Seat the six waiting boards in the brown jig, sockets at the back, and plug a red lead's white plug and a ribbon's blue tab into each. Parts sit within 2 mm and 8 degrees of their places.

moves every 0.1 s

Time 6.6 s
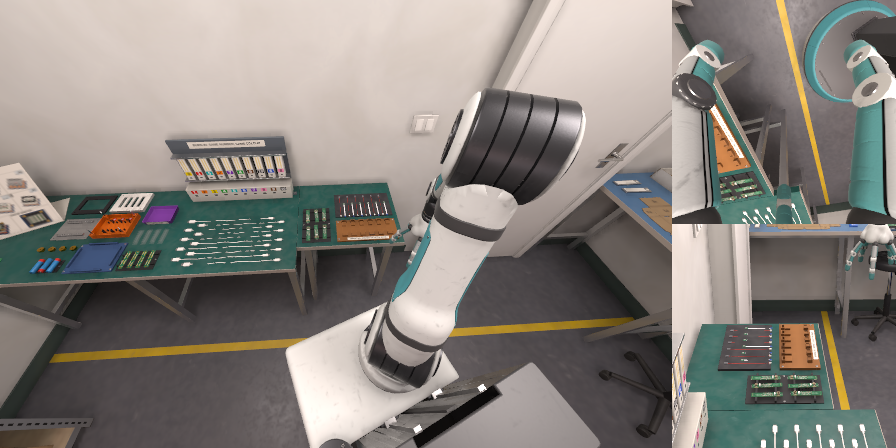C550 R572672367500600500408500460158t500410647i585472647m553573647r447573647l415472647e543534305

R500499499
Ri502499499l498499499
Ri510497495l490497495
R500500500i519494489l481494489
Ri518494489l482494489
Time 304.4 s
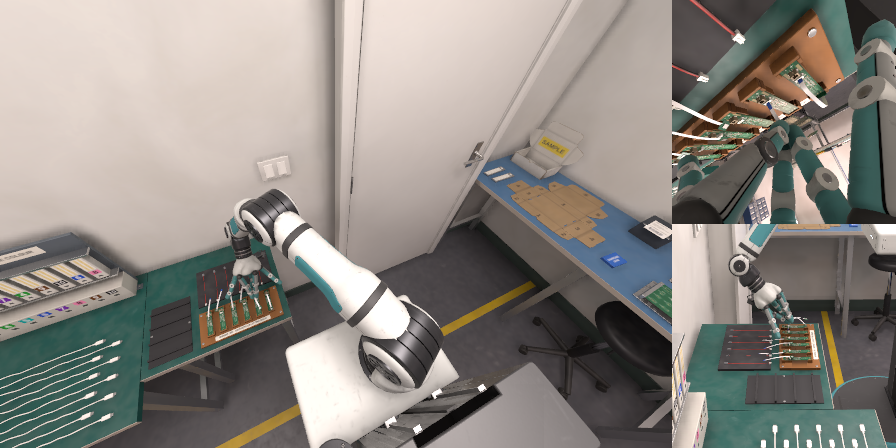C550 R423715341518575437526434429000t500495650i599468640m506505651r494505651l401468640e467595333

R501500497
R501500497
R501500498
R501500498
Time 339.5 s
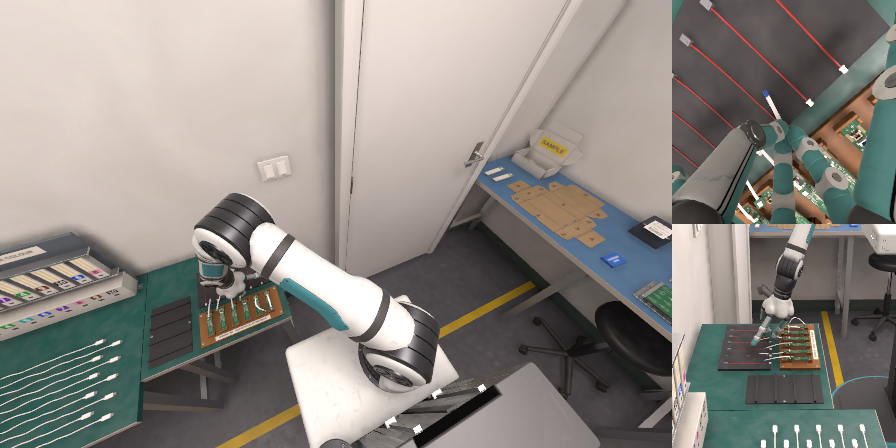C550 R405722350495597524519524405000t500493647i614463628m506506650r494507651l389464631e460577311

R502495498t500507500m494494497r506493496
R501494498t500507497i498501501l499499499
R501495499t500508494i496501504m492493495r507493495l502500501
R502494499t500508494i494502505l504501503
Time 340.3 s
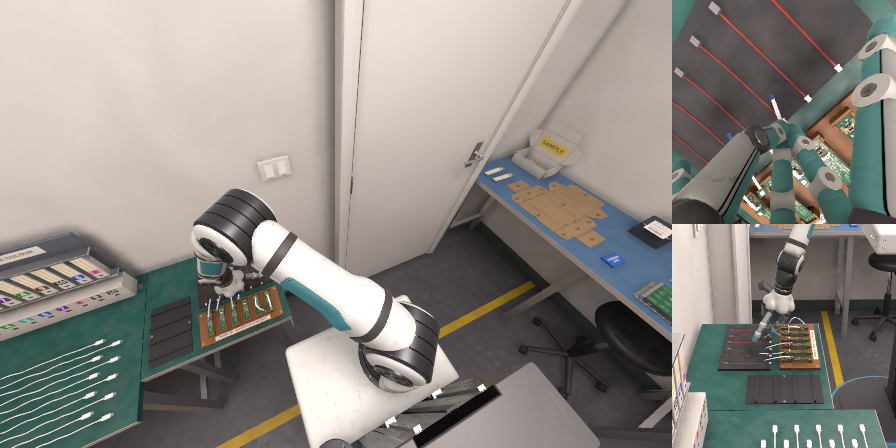C550 R405718349495597524519524405000t500494648i602467638m506504650r495503650l396466637e462574310

Ri502499498
Rl501500501
hold
Ri497501502
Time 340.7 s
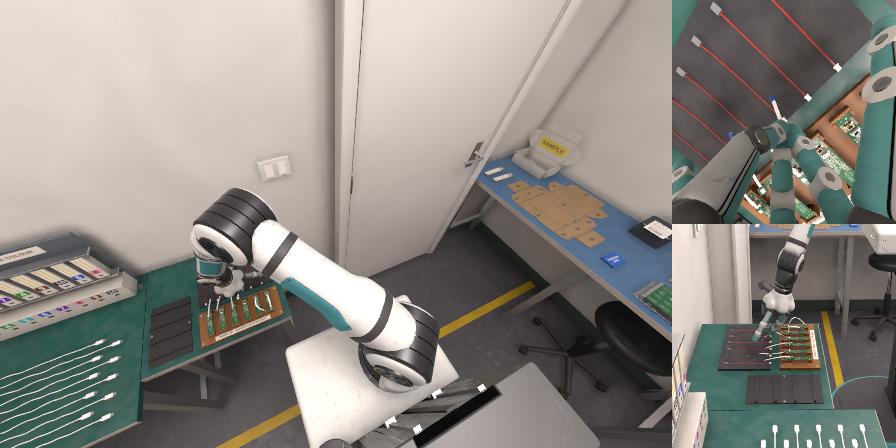C550 R405718349495597524519524405000t500494648i604466637m506504650r495503650l397466638e462573310

R501499500i496502503l499500499
R502499499500499500500
R505498495500492500500i497501502
R507498492500486500500
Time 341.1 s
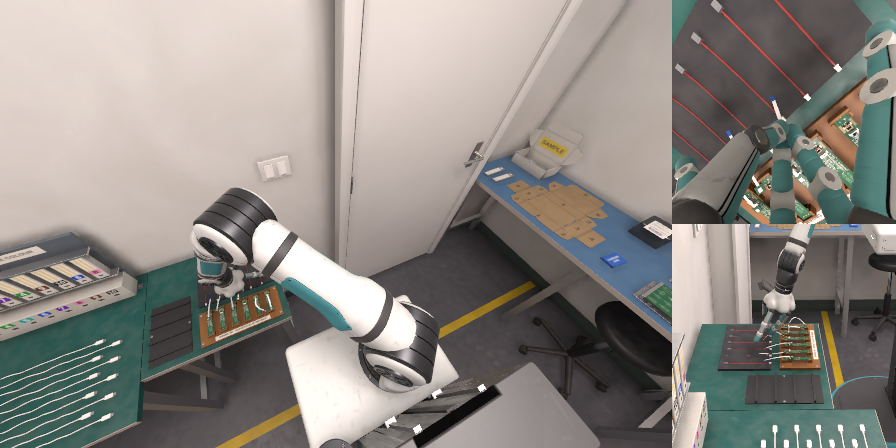C550 R406718348494597524524524406000t500494648i600468640m506504650r495503650l400467640e462572309

R508500491500486500500
R507502492500489500500
R504504495i499500501
R503507497
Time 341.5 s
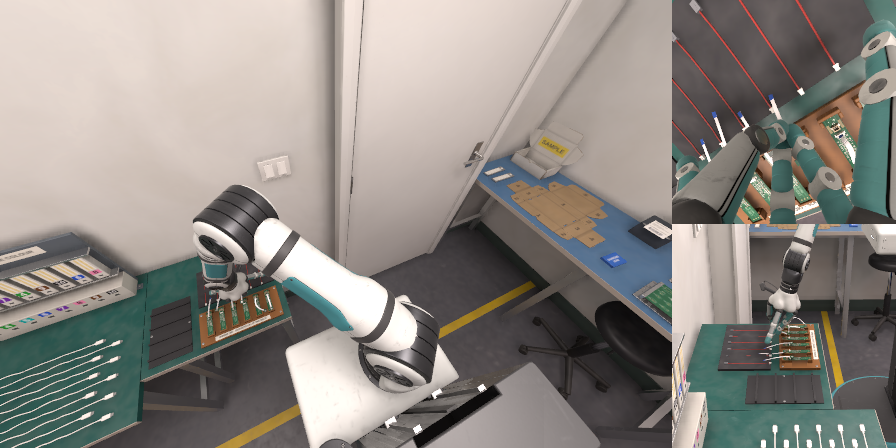C550 R408718345490597522539524411000t500494648i599468640m506504650r495503650l400467640e463571309

R502507499500500500500
R501504500t500508496i501500499m493494496r507494496l497499498
R501502501t500502497i505499496m496498498r504498498l494498495
R501502501t500494498i511497492m501506498r499506498
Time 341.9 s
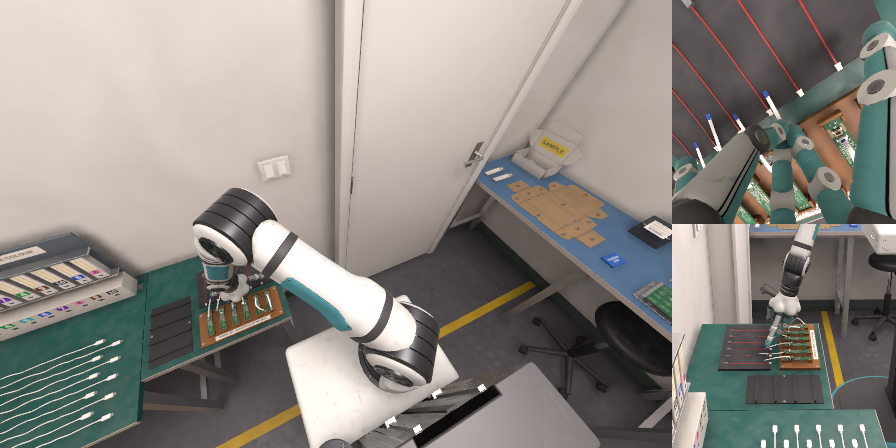C550 R408721345490597522539524411000t500494648i600468640m506504650r495503650l399467639e462573309

Rt500489499i511496491m504510497r495510497l490497491
Rt500490499i509497492m505512497r494512496
Rm505511497r493513497l490497492
R501497500m503505499r497506499l494498494
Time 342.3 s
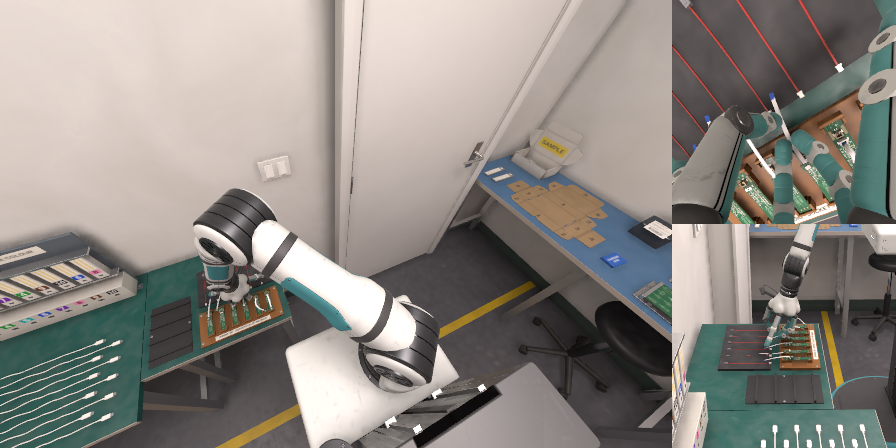C550 R408722345490597522539524411018t500483647i608465633m510514646r490514646l393465634e462573310

R501493500i506498494m501501500r499501501l494498495
R501490501
R499491504i504499496
R498494507i504499496l496499497
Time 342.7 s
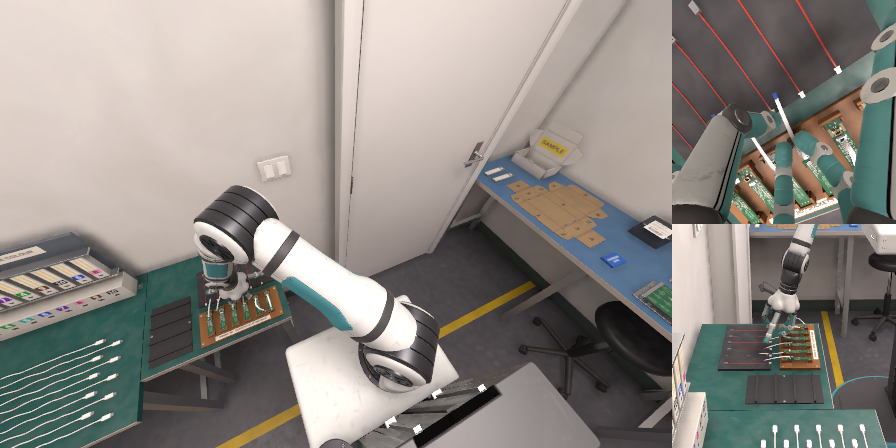C550 R407719346490597522539524411021t500482647i610464632m511515646r489515647l389464631e463572310

R496497510
R495499511i504499496
R498499507l499500499
R501499502
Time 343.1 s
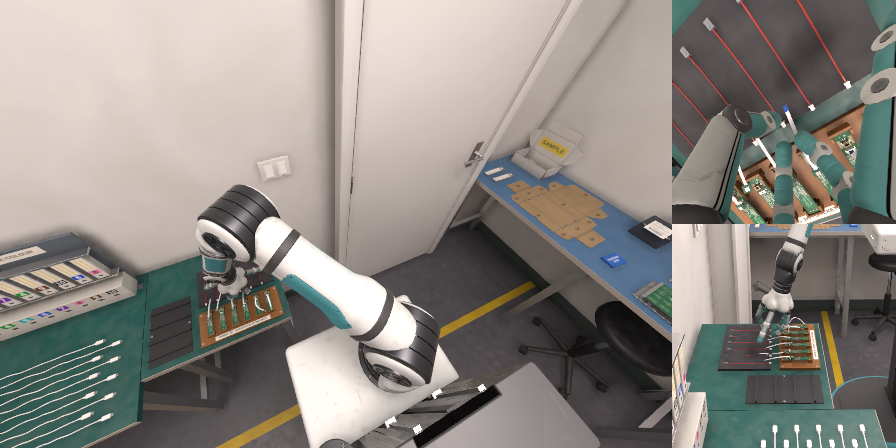C550 R405719350490597522539524411021t500482647i610465632m511515646r489515647l387464629e463573311

hold
hold
R503509498500506500500
R505519497500511500500
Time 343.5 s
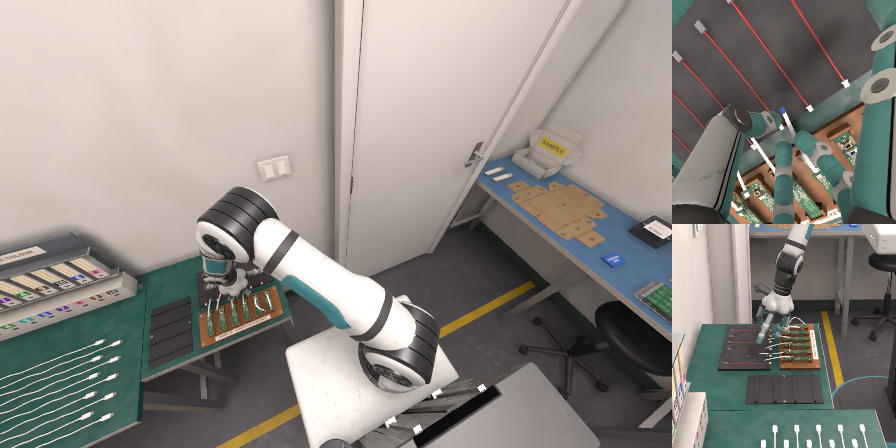C550 R406720350491597522535524410021t500482647i610465632m511515646r489515647l387464629e462574312

R504517497500508500500
R503510498
R502504499
hold
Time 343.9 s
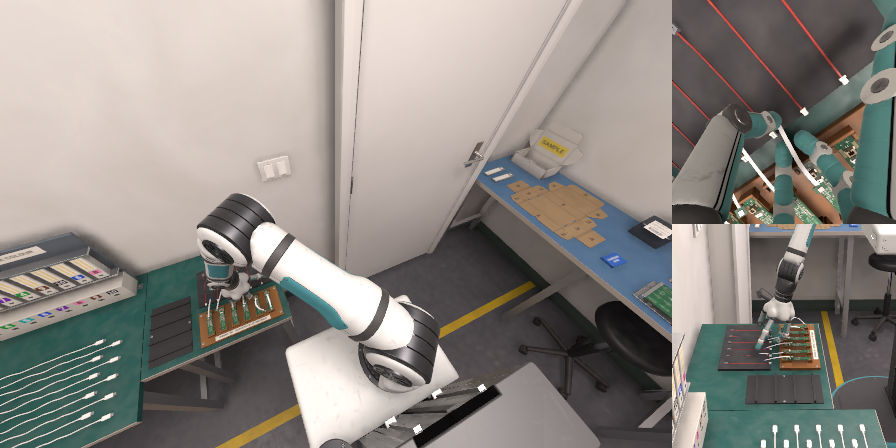C550 R407726350493597523529524407021t500482647i610465632m511515646r489515647l387464629e460578312

Rm499500501
Rt500502500i503499497r502499500
Rt500504500m497497500r503497500
Rt500503499m498498499r502498499l501500501
Rt500504498i500499500m497496498r503496498l505501505
Rt500504498i498500502m497497498r503496498l506502505
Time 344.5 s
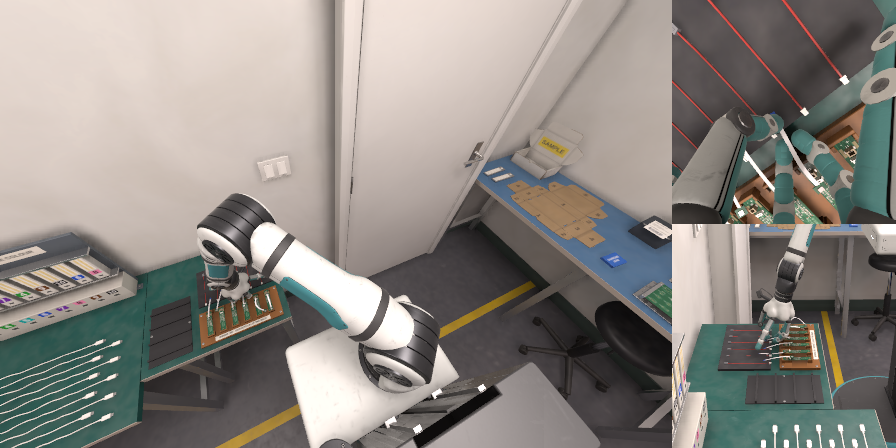C550 R407726350493597523529524407013t500486646i609465633m509512646r491512646l388464630e460578312

R501496500i497501502l506502505
R501493500i497501503l506502505
R501492500i497501502l506502505
R501492499i495502503l506502504
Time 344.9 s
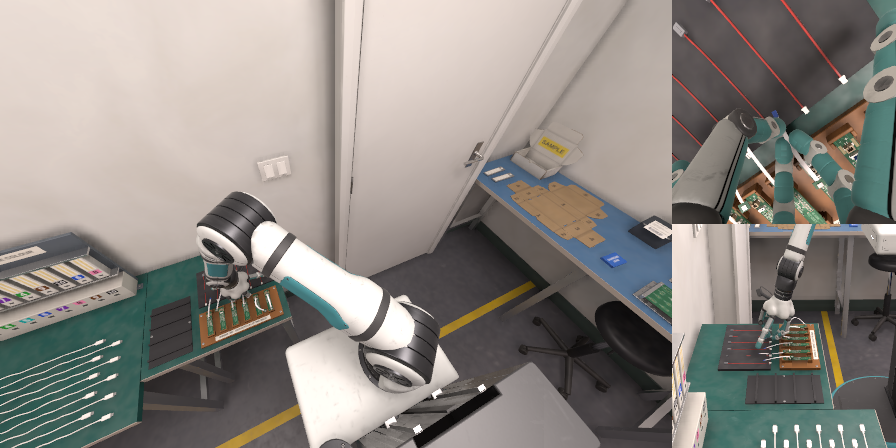C550 R407724350493597523529524407007t500489644i606465635m508510645r493509645l395466636e461577312

R501493499l503501502
R502495499i495502503l502500501
R502496499i496501503m499499500l503501502
R501496498
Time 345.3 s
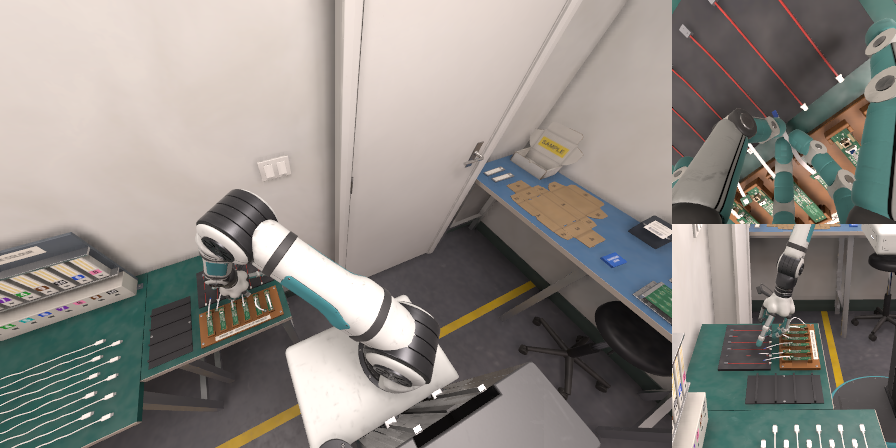C550 R407722350493597523529524407007t500489644i600468639m508510645r493509645l399467639e461575311

R501495498
R502495499
R502494499t500501500
R501493499
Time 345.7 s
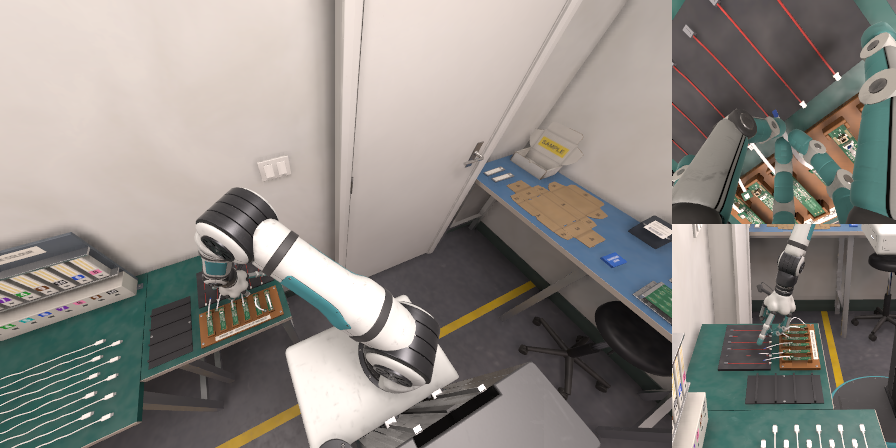C550 R407720349493597523529524407007t500489644i598468641m507509645r493509645l402468641e462574311

R500493500
R501493500
Rr501499500
hold
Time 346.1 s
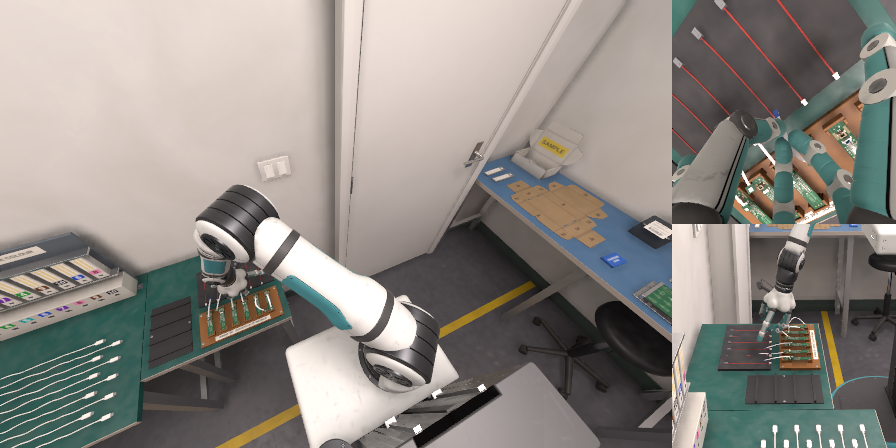C550 R407718349493597523529524407006t500490644i598468641m507509645r493509645l402468641e463572310

hold
hold
Rm499499499
hold
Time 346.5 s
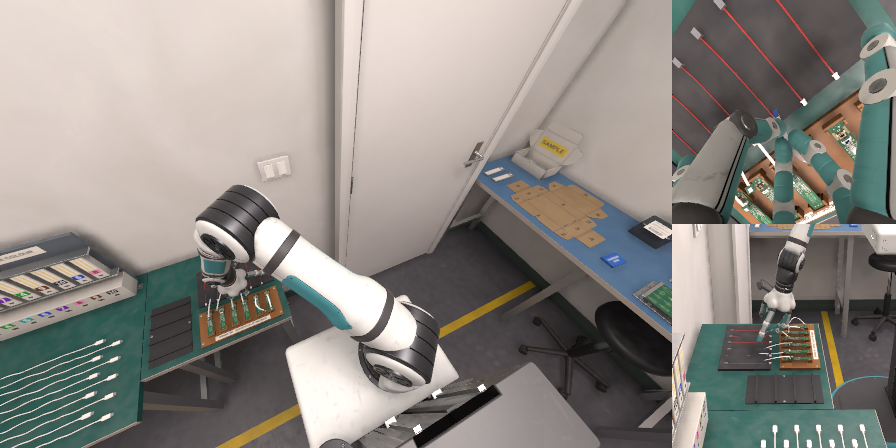C550 R407718349493597523529524407006t500490644i598468641m507509645r493508645l402468641e463572310

R501501500
R501506500
R501510500
R501511501
